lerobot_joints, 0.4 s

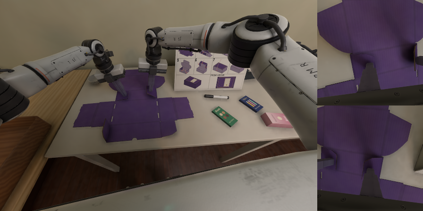R joints 99 9 -112 55 -65 73 -134, 589 -53 830, 1 12 -99, -9 -99 -12, 0. L joints 84 16 -88 50 -84 81 -152, 606 100 802, -1 -20 -98, -9 -97 20, 0. Torso joints 277. Base. Camera 143 -14 1240, 61 -12 -78, -19 -98 0
{"right_j1.pos": 98.6, "right_j2.pos": 8.8, "right_j3.pos": -112.3, "right_j4.pos": 54.8, "right_j5.pos": -65.3, "right_j6.pos": 73.1, "right_j7.pos": -133.8, "right_grip.pos": 0, "left_j1.pos": 84.3, "left_j2.pos": 15.7, "left_j3.pos": -87.7, "left_j4.pos": 50.2, "left_j5.pos": -84.4, "left_j6.pos": 81.2, "left_j7.pos": -151.8, "left_grip.pos": 0, "t1.pos": 277.2, "forward.pos": 0.0, "left.pos": 0.0, "turn_left.pos": 0.0}

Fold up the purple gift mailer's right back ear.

{"right_j1.pos": 94.2, "right_j2.pos": 8.7, "right_j3.pos": -111.2, "right_j4.pos": 54.2, "right_j5.pos": -65.9, "right_j6.pos": 67.5, "right_j7.pos": -134.7, "right_grip.pos": 0, "left_j1.pos": 83.7, "left_j2.pos": 15.3, "left_j3.pos": -87.8, "left_j4.pos": 49.5, "left_j5.pos": -84.3, "left_j6.pos": 80.7, "left_j7.pos": -152.3, "left_grip.pos": 0, "t1.pos": 276.9, "forward.pos": 0.0, "left.pos": -0.1, "turn_left.pos": 0.0}
